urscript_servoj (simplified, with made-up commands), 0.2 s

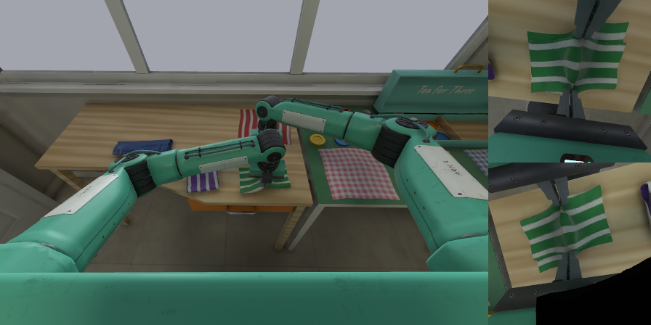R joints 74 20 -91 72 90 -88 -125, 617 -82 790, -27 1 -96, 5 100 -1, 2. L joints 59 8 -80 93 57 -95 77, 505 -75 789, 4 0 -100, -5 -100 0, 4. Torso joints 611. Base. Head 0 52. Camera 131 -1 1394, 61 0 -79, 0 -100 0
right: servoj([1.2963, 0.3415, -1.5936, 1.2590, 1.5791, -1.5396, -2.1736])
right: rq_move(250)
left: servoj([1.0342, 0.1427, -1.3942, 1.6236, 1.0033, -1.6665, 1.3468])
left: rq_move(246)
set_torso([0.611])
set_base([0.000, 0.000, 0.0000])
set_head([-0.0017, 0.9072])

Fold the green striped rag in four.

right: servoj([1.3001, 0.3444, -1.5910, 1.2646, 1.5808, -1.5439, -2.1714])
right: rq_move(251)
left: servoj([1.0384, 0.1424, -1.3900, 1.6253, 1.0077, -1.6718, 1.3468])
left: rq_move(242)
set_base([0.000, 0.000, -0.0001])
